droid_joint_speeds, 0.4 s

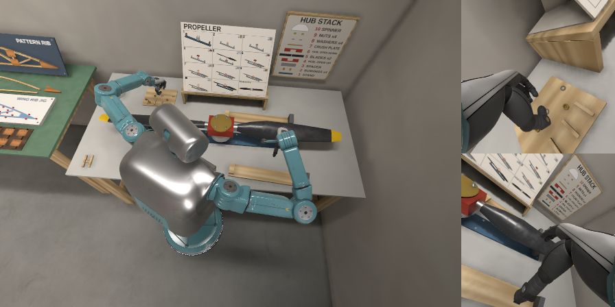R joints 76 69 -38 126 79 -90 35, 451 -289 293, 0 0 -100, 97 26 0, 96, tips 15 -22 118, 21 115 118, 4 117 120. L joints 107 79 -122 78 86 -32 17, 516 581 71, -1 -1 -100, -98 -22 1, 14, tips 18 -26 107, 17 -68 108, 6 -43 74. Torso joints 275. Base. Camera -155 -367 1199, 42 23 -88, 55 -83 4

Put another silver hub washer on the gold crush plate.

[0.00, 0.00, 0.00, 0.00, 0.00, 0.00, 0.00, 0.00, 0.000, 0.000, 0.000, 0.000, 0.000, 0.000, 0.000, 0.000, 0.000, -0.24, -0.12, 0.00, -0.29, 0.28, 0.21, -0.20, 0.85, 0.000, 0.000, 0.000, 0.000, 0.000, 0.000, 0.000, 0.000, 0.000, 0.000, 0.000, 0.000, 0.000]
